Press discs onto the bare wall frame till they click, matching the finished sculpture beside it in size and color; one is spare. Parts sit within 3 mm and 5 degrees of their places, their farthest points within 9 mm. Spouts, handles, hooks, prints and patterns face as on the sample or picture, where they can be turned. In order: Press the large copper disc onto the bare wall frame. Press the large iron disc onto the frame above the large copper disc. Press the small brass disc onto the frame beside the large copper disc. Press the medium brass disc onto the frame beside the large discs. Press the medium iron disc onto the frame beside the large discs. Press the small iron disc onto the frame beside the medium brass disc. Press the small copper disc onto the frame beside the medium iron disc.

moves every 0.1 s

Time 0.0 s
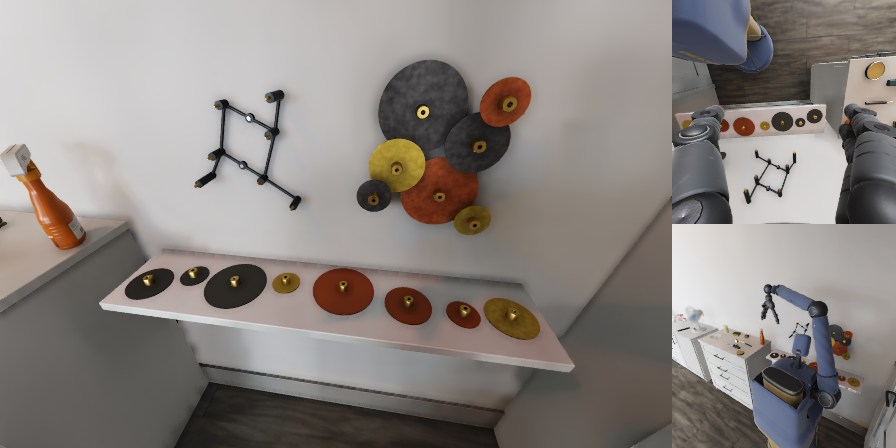C532 R412472298500600499404501527152t500408677i515590678m485590678e522426255 E516532

R500499498
E508503
E530509
E561519
E594530
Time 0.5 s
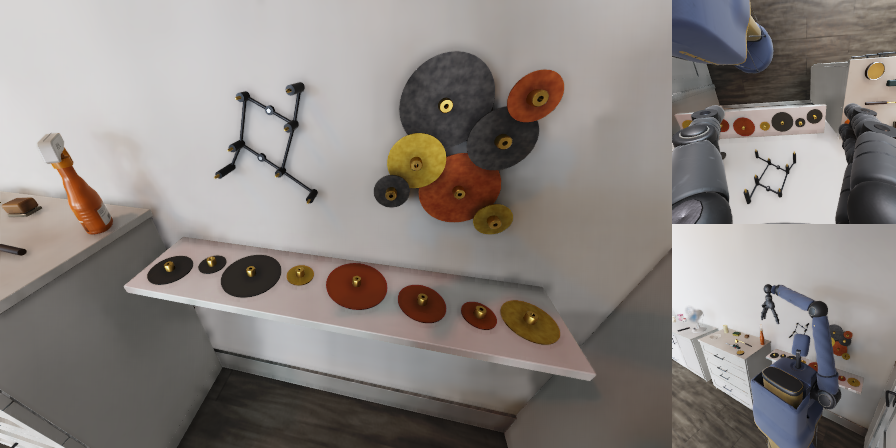C534 R419471307500600499407501536152t500408677i515590678m485590678e525426254 E522534

E622539
E642545
E651547
E647546
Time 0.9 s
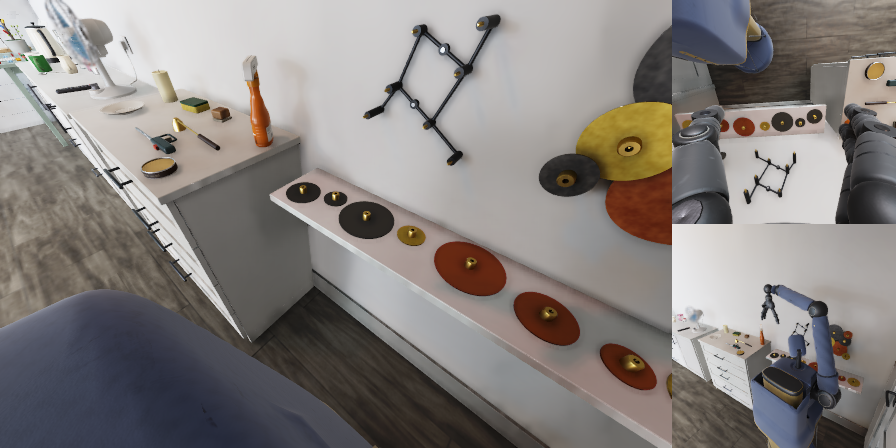C544 R473468341500600499440500580152t500408677i515590678m485590678e534422240 E553544

E633542
E608534
E575524
hold
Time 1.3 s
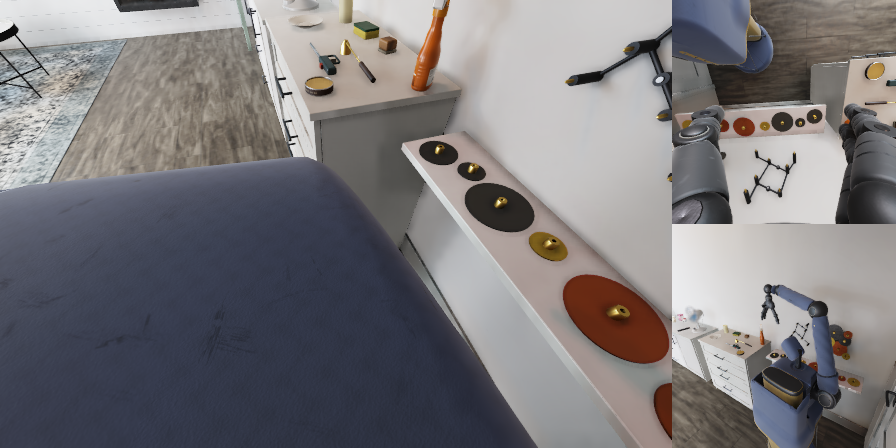C553 R530465344499600499486500599152t500408677i515590678m485590678e534419225 E582553

hold
hold
hold
hold
hold
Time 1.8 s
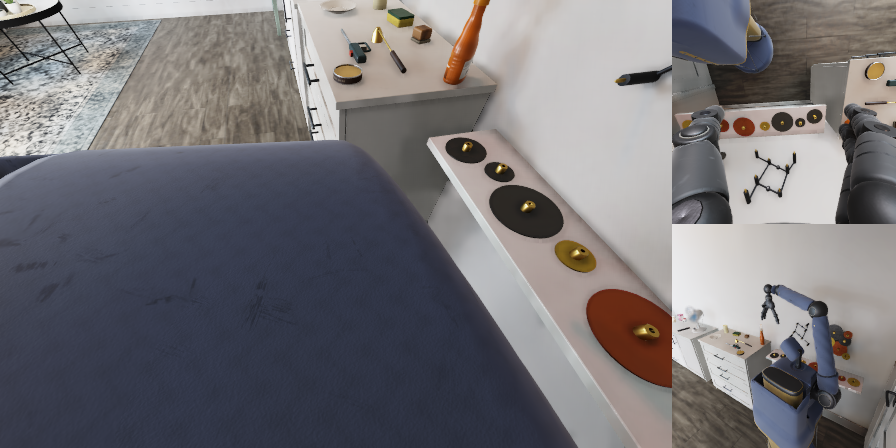C554 R537464342499600499492500600152t500408677i515590678m485590678e534419223 E586554

hold
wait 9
B499501501
B496506502
B492513505
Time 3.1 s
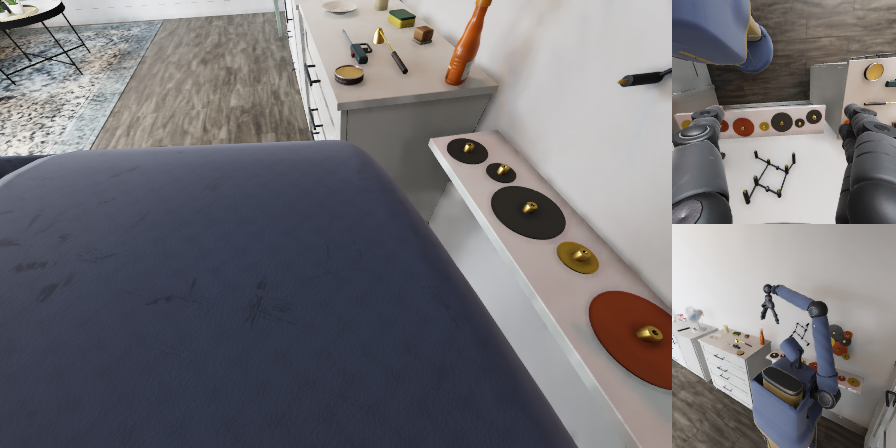C554 R536464342499600500492500600152t500408677i515590678m485590678e534419223 E586554

B488520508
B483526511
B479533513
B475539516
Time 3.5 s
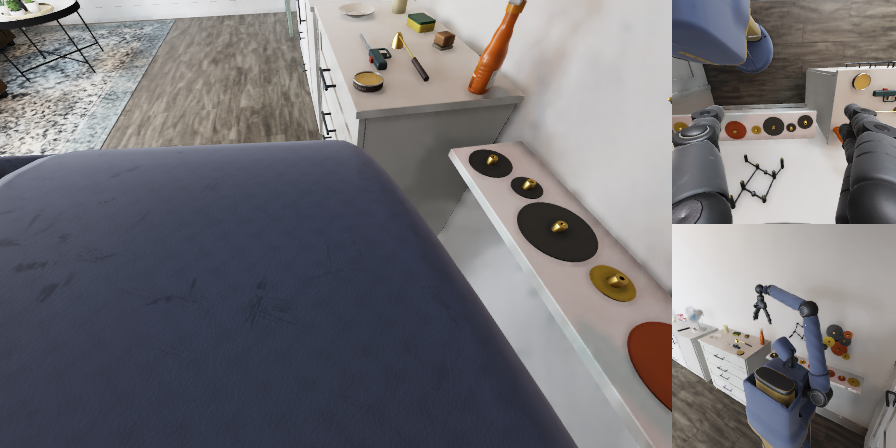C554 R536464342499600500492500600152t500408677i515590678m485590678e535419222 E586554

B471545518
B468549520
B466553522
B463556523
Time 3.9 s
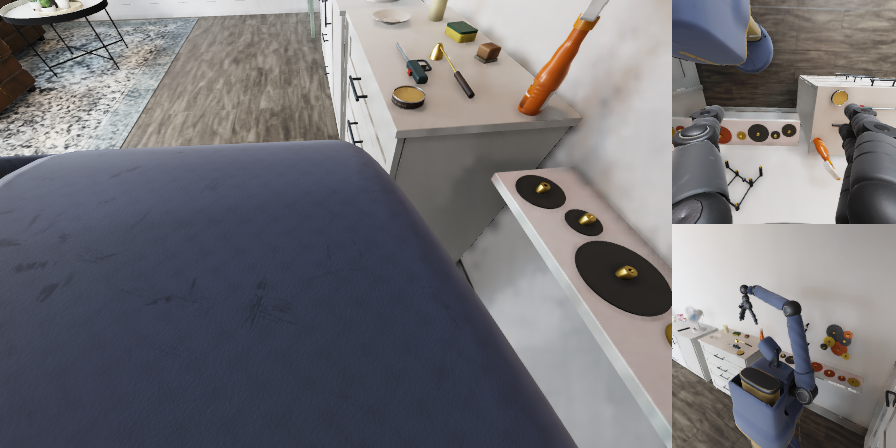C554 R536464342499600500492500600152t500408677i515590678m485590678e535419220 E586554

B461559524
B461560524
B461561525
B460560525
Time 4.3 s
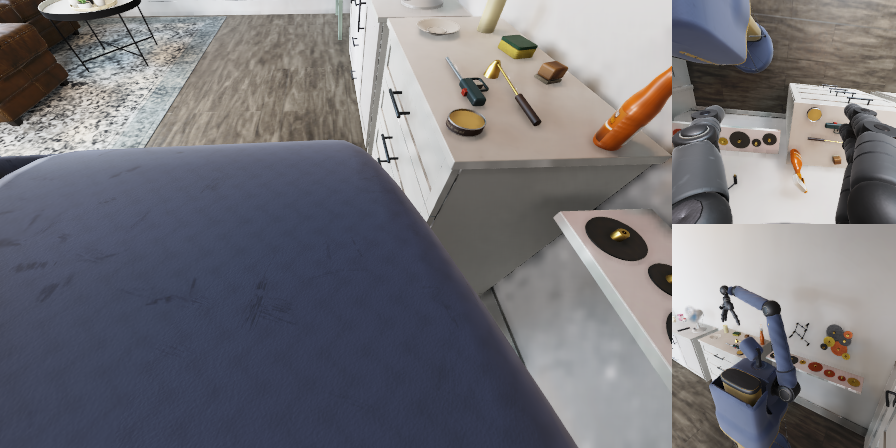C554 R536464342499600499492500600152t500408677i515590678m485590678e536419220 E586554

B461559525
R498499499 B463557523
B464555522
B466552521
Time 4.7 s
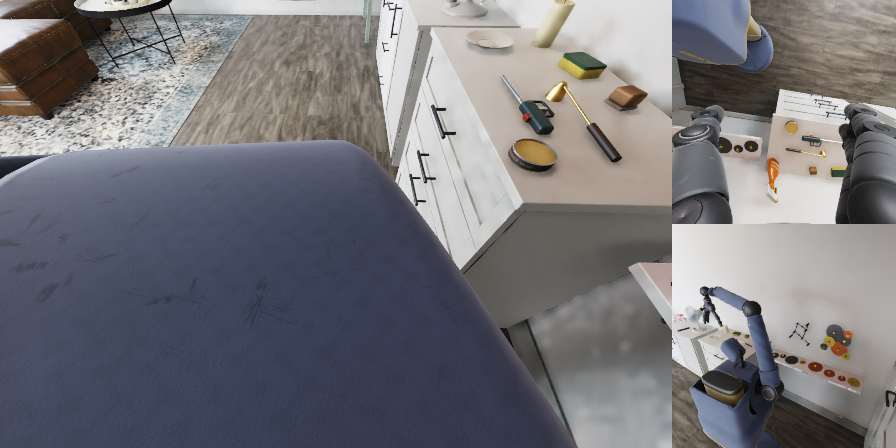C554 R537465342499600499492501600152t500408677i515590678m485590678e536419220 E586554

B469548520
B473543517
B477536515
B480530512
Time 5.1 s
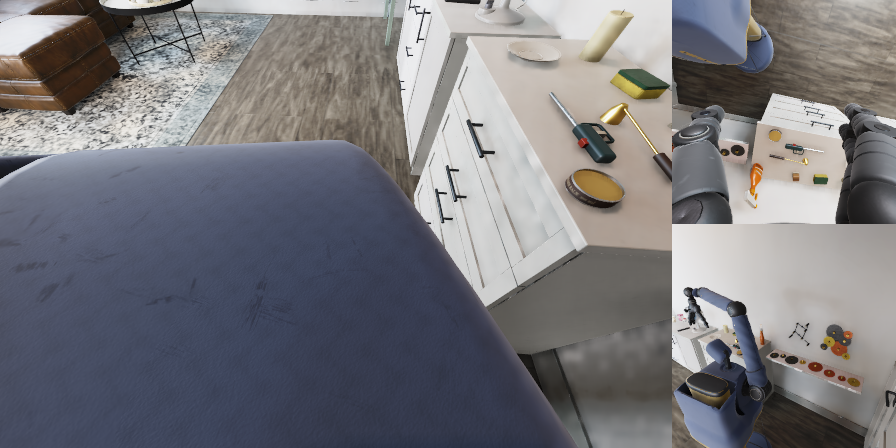C554 R537465342499600499492501600152t500408677i515590678m485590678e535419221 E586554

B484524510
B489517507
B494510504
hold
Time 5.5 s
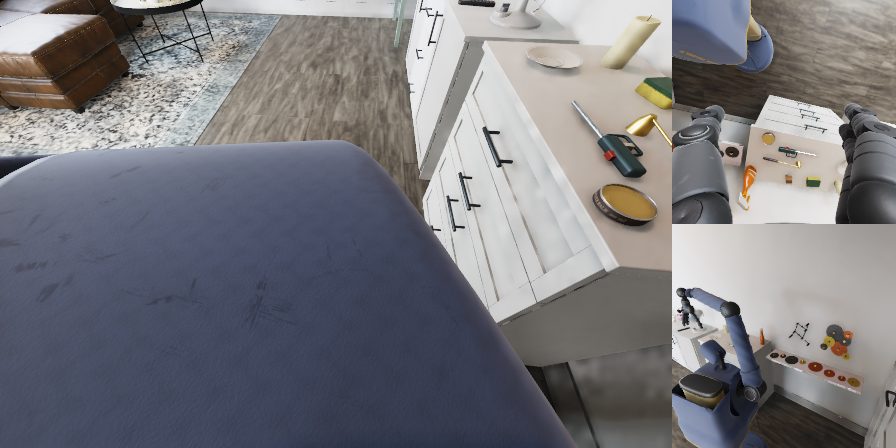C554 R537465342499600499492501600152t500408677i515590678m485590678e535419222 E586554

hold
hold
hold
hold
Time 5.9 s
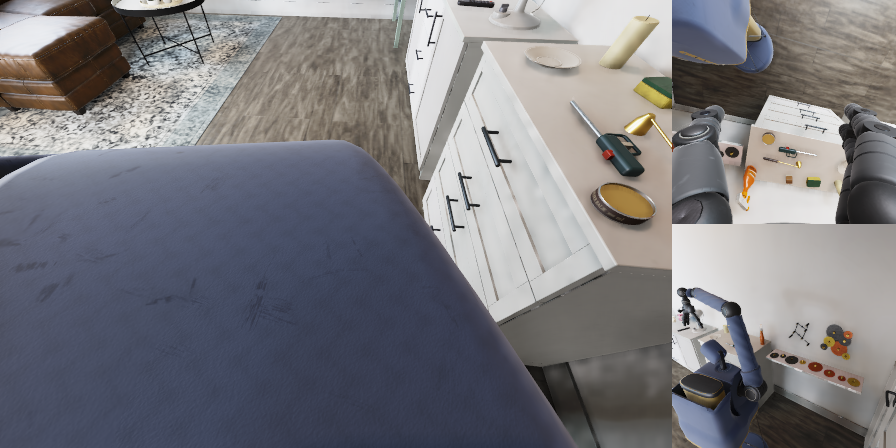C554 R537464342499600499492500600152t500408677i515590678m485590678e534419224 E586554

hold
hold
hold
hold
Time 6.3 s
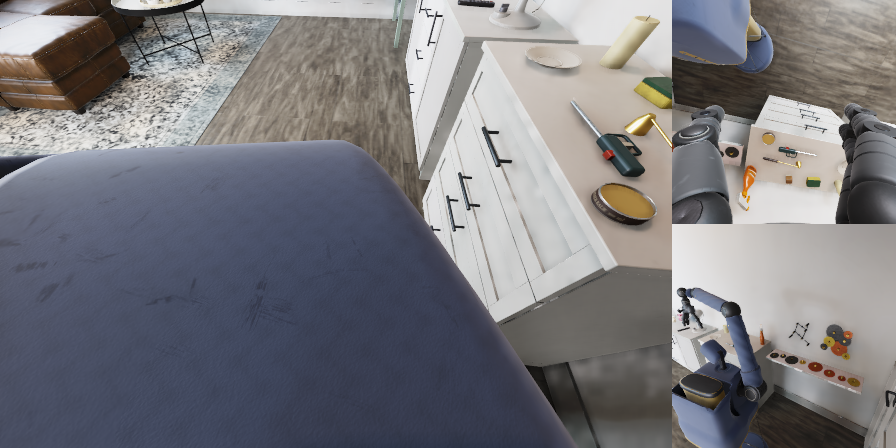C554 R537465342499600499492501600152t500408677i515590678m485590678e534419224 E586554

R498498499
R498495500e500496500
R498491500e500491500
R499487499e500487500
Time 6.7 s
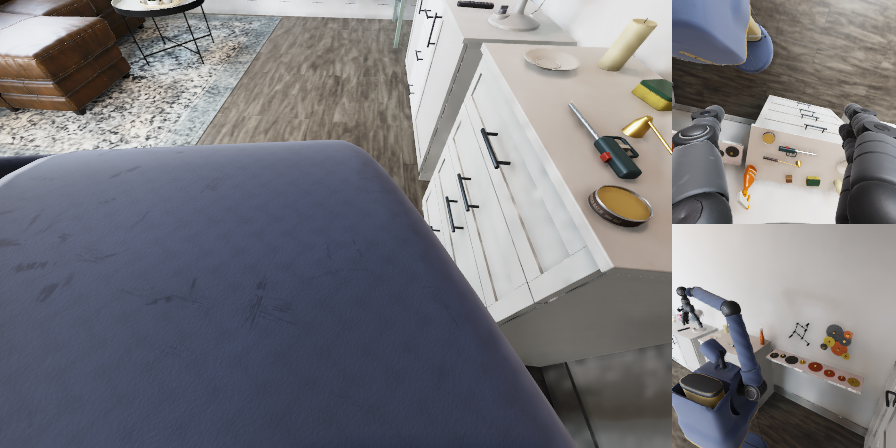C554 R536464342499600499492500600152t500408677i515590678m485590678e534420223 E586554

R499485499e500485500
R499481499e500482500
R498478500e501480501
R498475500e503479501
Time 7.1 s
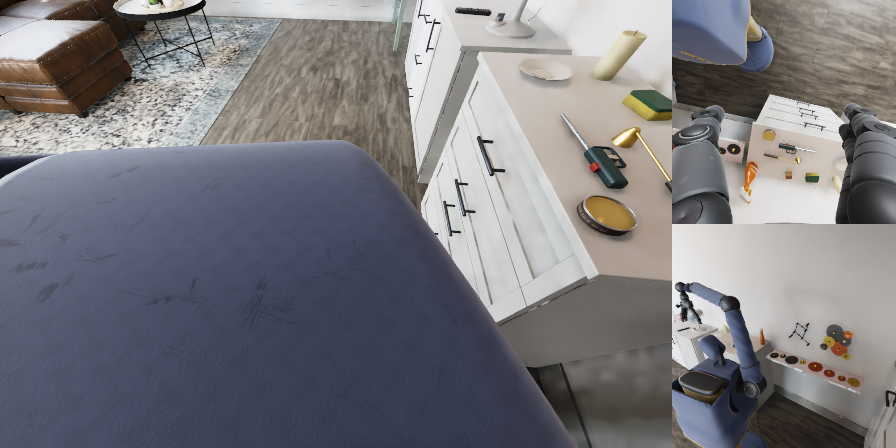C554 R536464342499600499492500600152t500408677i515590678m485590678e534420223 E586554

R498473500e505480501
R499475499e503480500
R499477499e502480500
R498478499e501479500
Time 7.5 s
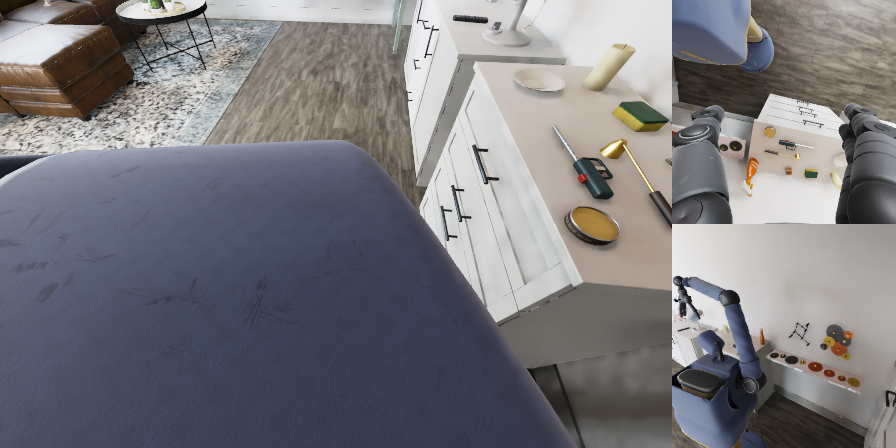C554 R537462342499600499492500600152t500408677i515590678m485590678e535420224 E586554

R498478500e500479500
R498480500e499479500
R498480499e500480500
R499480499e500480500
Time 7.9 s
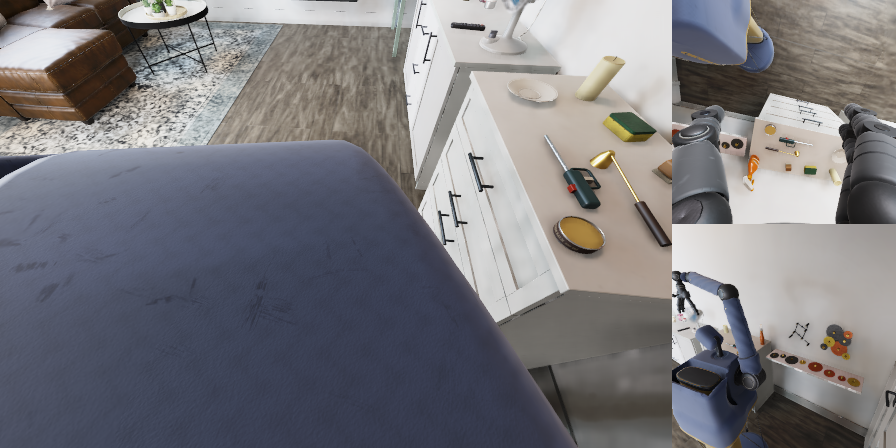C554 R536463342499600499492501600152t500408677i515590678m485590678e535420224 E586554

R499480499e500480500
R499478500e501480501
R498478500e501479501
R498477499e501479500
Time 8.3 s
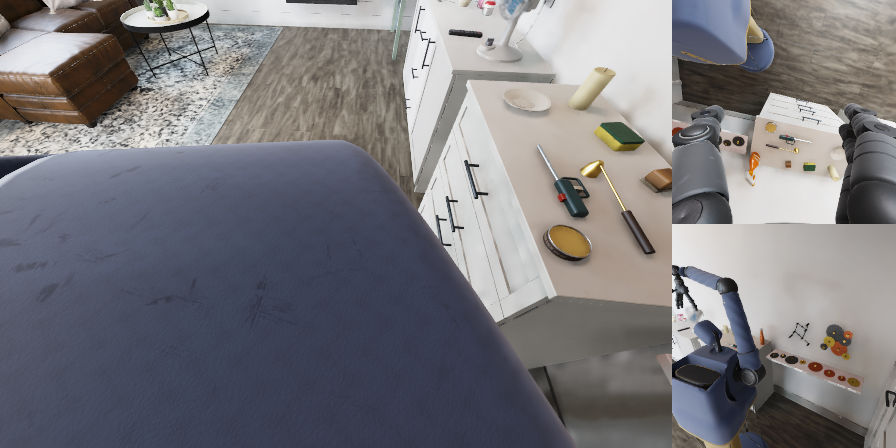C554 R536463342499600499492501600152t500408677i515590678m485590678e535420224 E586554

R498478499e501479500
R498478499e500479500
R498479500e500479500
R499479500e500479500
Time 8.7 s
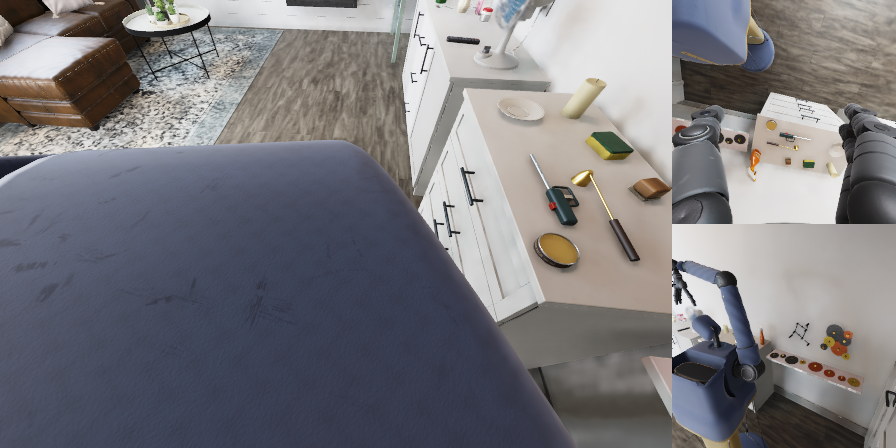C554 R536463342499600499492501600152t500408677i515590678m485590678e535420224 E586554

R499478499e501479500
R498478499e501479500
R498479499e500479500
R498478500e501479500
